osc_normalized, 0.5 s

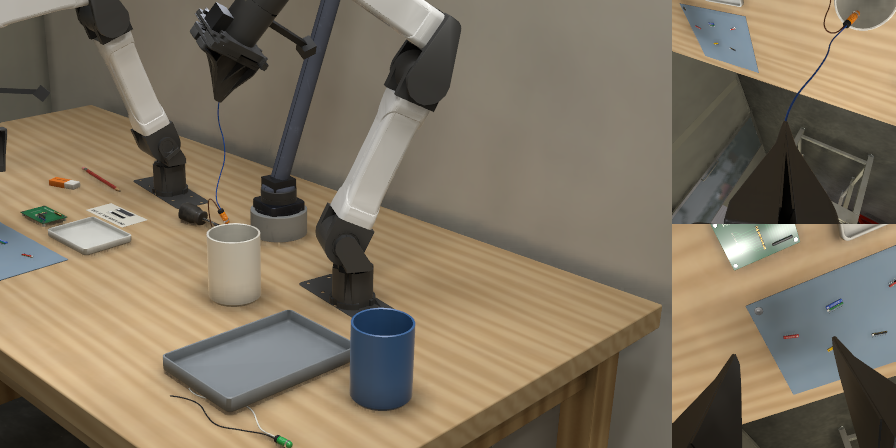R 396 -294 124, 6 7 -100, 1 100 7, 75. L 211 184 317, 47 -39 -79, 12 92 -38, 0. Camera 921 1447 681, -55 -76 -36, -81 58 1

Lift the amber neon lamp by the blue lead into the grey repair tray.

[0.000, 0.000, 0.000, 0.000, 0.000, 0.000, -1.00, 0.000, 0.000, 0.000, 0.000, 0.000, 0.000, 1.00]
